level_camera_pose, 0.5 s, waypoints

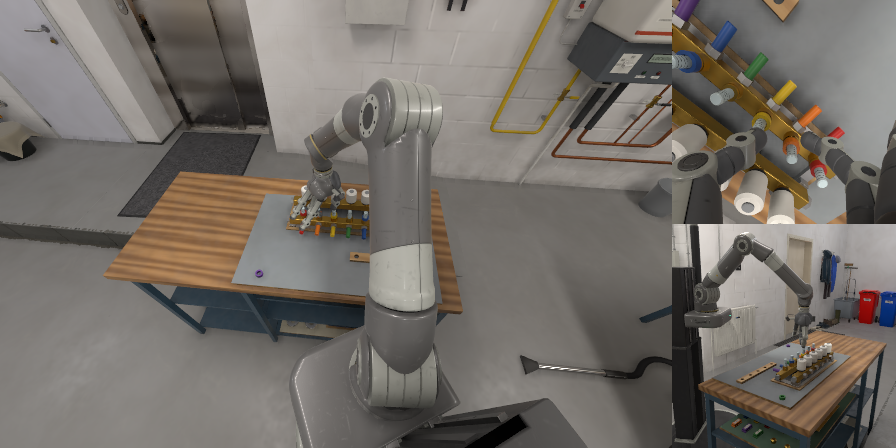R -36 719 660, 2 100 2, -83 3 -56, 37, tips 0 -31 176, 30 120 161, 0 29 178, -30 124 158. Base. Head -22 51. Camera 862, 0 77 63, 100 0 0
R491680415502600502417503444037t500500500i500500500m500500500r500500500 B500500500 E500500

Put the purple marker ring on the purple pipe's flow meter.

R457687387502600501417502444037i500505496m500501500r500501499
